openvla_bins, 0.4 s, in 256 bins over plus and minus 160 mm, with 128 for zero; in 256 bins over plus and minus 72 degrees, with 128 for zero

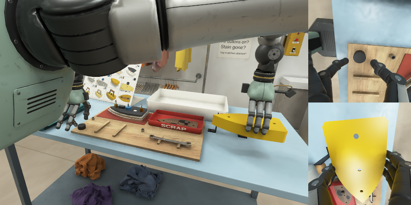R 353 66 639, -2 94 34, -33 32 -89, 107, tips 0 -64 145, 23 61 147, 0 61 147, -23 57 147. L -327 77 801, -1 94 35, 32 -32 89, 50, tips 0 35 145, 23 -102 129, 0 -33 147, -23 -103 129. Base. Camera 417, 3 -94 -35

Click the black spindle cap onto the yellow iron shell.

128 128 128 128 128 128 186 128 128 128 128 128 128 128 128 128 128 128 128 128 143 134 128 128 128 102 128 128 128 128 128 128 128 128 128 128 128 128 128 128 128
